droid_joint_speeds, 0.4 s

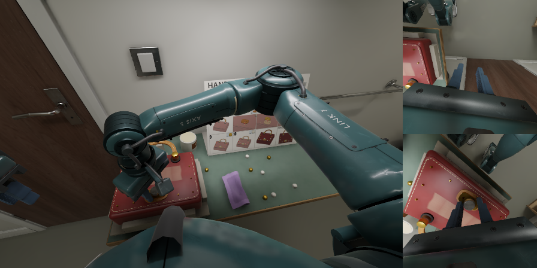R joints 94 1 -94 106 -87 85 -127, 304 81 113, 0 0 -100, -78 62 0, 32. L joints 108 88 -96 131 -82 99 -146, 306 350 173, 0 1 -100, 16 99 1, 30. Torso joints 350. Base. Head -10 43. Camera 111 -15 483, 72 -13 -68, -18 -98 0

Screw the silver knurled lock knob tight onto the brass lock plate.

[-0.03, 0.00, 0.03, 0.00, -0.02, 0.03, -1.57, 0.71, 0.00, 0.00, 0.00, 0.00, 0.00, 0.00, 0.00, 0.73, 0.000, 0.000, 0.000, 0.000, 0.00, 0.00]
